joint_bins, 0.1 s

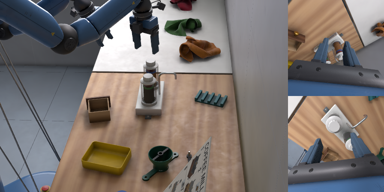R joints -28 35 77 -2 -109 164, 574 44 1014, 6 0 -100, 70 -72 4, 71. L joints -9 -11 133 0 -97 -51, 428 160 1003, 42 -7 -91, 80 51 33, 38. Torso joints 768. Base. Camera 386 -1449 1831, 9 82 -57, 99 -14 -4

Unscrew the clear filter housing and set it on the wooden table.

128 133 117 130 130 133 193 124 128 127 127 130 93 103 128 128 128 128
